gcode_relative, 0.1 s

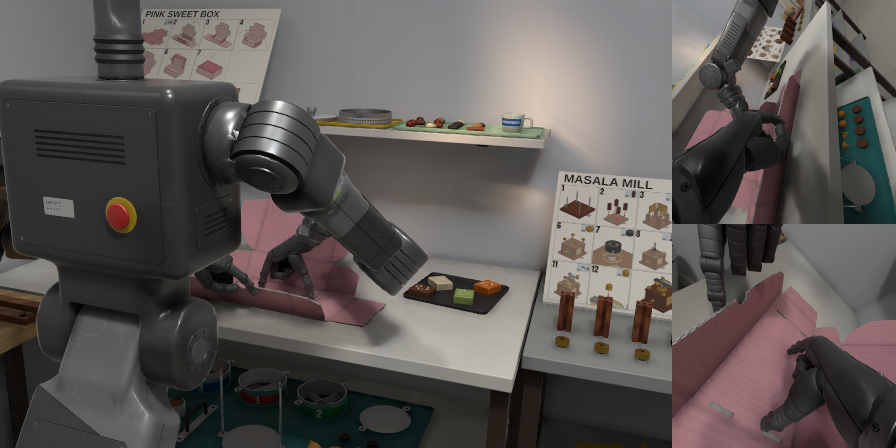R 472 -14 12, 5 -1 -100, 2 100 0, 73, tips 15 -13 122, 15 107 123, 6 44 74, -10 40 66, -21 39 59. L 324 55 43, 41 -1 -91, -49 84 -23, 0, tips 32 -78 94, 27 -109 122, 5 -40 64, -10 -37 59, -22 -38 54. Base. Camera -773 -611 536, 90 35 -26, 37 -93 2

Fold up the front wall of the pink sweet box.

T1 G91 G1 X0.0 Y0.0 Z0.0 A0.0 B0.0 C0.0 S58.0
T2 G91 G1 X13.0 Y-0.2 Z1.6 A0.2 B3.6 C-0.4 S0.5
T2 M100 (index) 0.4 -1.1 -0.8
